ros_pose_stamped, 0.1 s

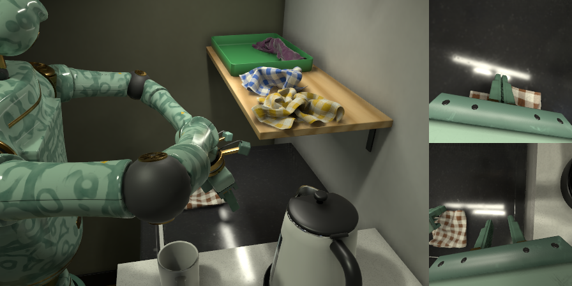R 527 -88 127, 38 7 -92, 21 -98 0, 32. L 565 146 15, 42 0 -91, 0 -100 0, 2. Base. Camera 348 -768 679, 18 86 -48, 98 -21 -1
right_pose: {position: {x: 0.5271, y: -0.0877, z: 0.1270}, orientation: {x: -0.975, y: -0.102, z: -0.194, w: 0.018}}
right_gripper: {position: 0.0323}
left_pose: {position: {x: 0.5645, y: 0.1460, z: 0.0151}, orientation: {x: 0.977, y: 0.002, z: 0.215, w: 0.000}}
left_gripper: {position: 0.0019}
base: {forward: 0.0000, left: 0.0000, turn_left: 0.000}

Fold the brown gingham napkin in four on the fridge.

right_pose: {position: {x: 0.5276, y: -0.0878, z: 0.1266}, orientation: {x: -0.976, y: -0.102, z: -0.194, w: 0.018}}
left_pose: {position: {x: 0.5632, y: 0.1424, z: 0.0255}, orientation: {x: 0.977, y: 0.002, z: 0.215, w: 0.002}}
base: {forward: 0.0002, left: 0.0000, turn_left: 0.000}
